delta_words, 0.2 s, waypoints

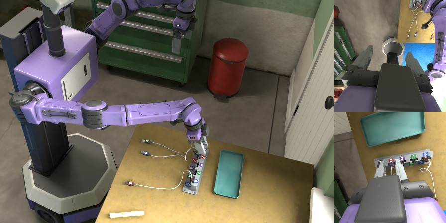R 215 1305 1018, 35 93 -10, -27 0 -96, 30. L 113 983 1261, 0 100 0, -43 0 -90, 94. Camera 1407, 4 73 68, 100 -6 0

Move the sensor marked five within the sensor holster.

R right 1 down 14 tipaway 0 L right 0
